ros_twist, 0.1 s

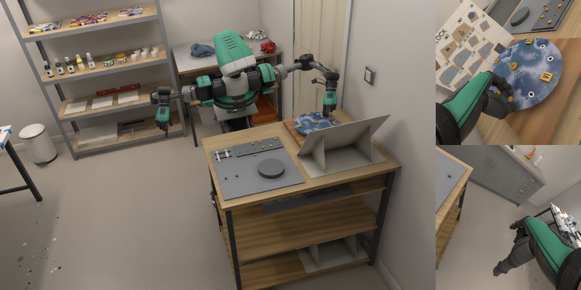R 400 -475 177, -1 0 -100, 94 -35 0, 70, tips 15 -12 123, 16 102 125, 6 44 74, -10 40 66, -22 39 60. L 434 459 79, 0 0 -100, -86 51 0, 20, tips 15 -29 124, 24 -62 125, 6 -64 125, -10 -43 57, -22 -41 52. Base. Camera 2097 -416 1246, -80 10 -59, 21 97 -12

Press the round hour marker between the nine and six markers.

right_twist: {linear: {x: 0.000, y: 0.000, z: 0.000}, angular: {x: 0.00, y: 0.00, z: 0.00}}
right_gripper: {position: 0.070}
right_thumb: {thumb_x: 0.000, thumb_y: 0.000, thumb_z: 0.000}
right_index: {index_x: 0.000, index_y: 0.000, index_z: 0.000}
right_middle: {middle_x: 0.000, middle_y: 0.000, middle_z: 0.000}
right_ring: {ring_x: 0.000, ring_y: 0.000, ring_z: 0.000}
right_little: {little_x: 0.000, little_y: 0.000, little_z: 0.000}
left_twist: {linear: {x: 0.000, y: 0.000, z: 0.000}, angular: {x: 0.00, y: 0.00, z: 0.00}}
left_gripper: {position: 0.021}
left_thumb: {thumb_x: 0.000, thumb_y: 0.000, thumb_z: 0.000}
left_index: {index_x: 0.000, index_y: 0.000, index_z: 0.000}
left_middle: {middle_x: 0.000, middle_y: 0.000, middle_z: 0.000}
left_ring: {ring_x: 0.001, ring_y: 0.024, ring_z: 0.020}
left_little: {little_x: 0.000, little_y: 0.000, little_z: 0.000}
cmd_vel: {linear: {x: 0.000, y: 0.000}, angular: {z: 0.00}}
